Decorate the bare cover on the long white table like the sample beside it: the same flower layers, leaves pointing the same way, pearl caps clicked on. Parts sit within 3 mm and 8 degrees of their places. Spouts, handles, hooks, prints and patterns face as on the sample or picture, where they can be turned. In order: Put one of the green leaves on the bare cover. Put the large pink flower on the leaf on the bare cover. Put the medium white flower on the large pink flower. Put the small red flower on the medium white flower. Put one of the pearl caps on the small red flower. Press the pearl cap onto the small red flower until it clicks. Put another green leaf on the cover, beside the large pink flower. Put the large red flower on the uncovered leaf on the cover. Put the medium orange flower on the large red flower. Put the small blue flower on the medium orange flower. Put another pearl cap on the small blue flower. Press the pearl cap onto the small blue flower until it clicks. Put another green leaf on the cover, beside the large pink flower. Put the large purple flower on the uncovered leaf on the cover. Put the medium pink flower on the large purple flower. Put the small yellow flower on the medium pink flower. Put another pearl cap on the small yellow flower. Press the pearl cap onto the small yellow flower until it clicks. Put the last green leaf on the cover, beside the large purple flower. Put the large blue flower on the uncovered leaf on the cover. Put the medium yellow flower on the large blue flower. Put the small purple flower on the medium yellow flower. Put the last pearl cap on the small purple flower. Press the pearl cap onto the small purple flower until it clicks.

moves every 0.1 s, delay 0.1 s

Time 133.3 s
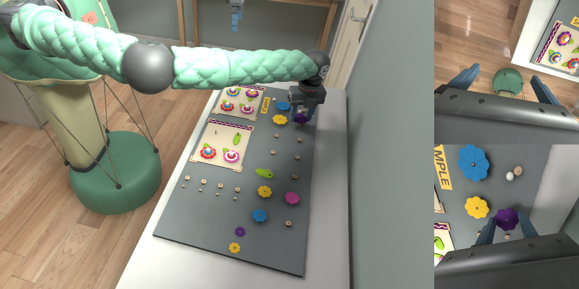C546 R569678441500600500600500507048e455592386 L520641544500600500479500402110e490599666

R450497481500499500500e472498469
R448499481e469497469
R447499481500499501500e467497470
R447499480500499501500
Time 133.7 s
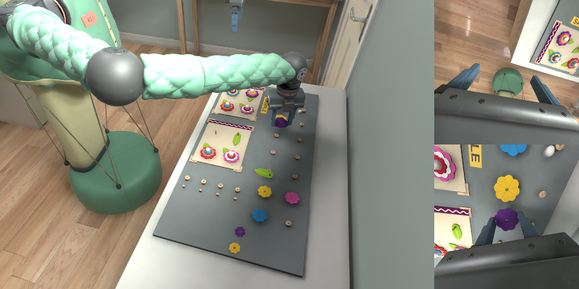C546 R549677434501600500600499509048e439589371 L520641544500600500479500402110e490599666

R450499481
R452500483501499501500
R458501485
R471501489500499500500
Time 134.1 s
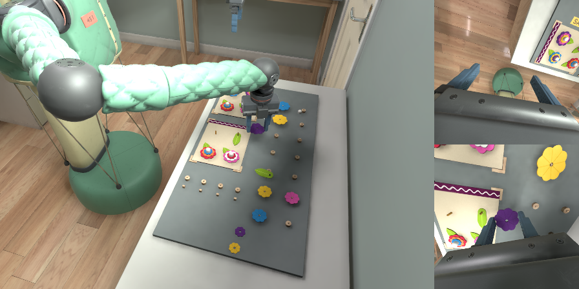C546 R529678426501600500599499510048e423589359 L520641544500600500479500402110e490600666

R482501494e492500495
R492501498500499501500e502500501
hold
hold
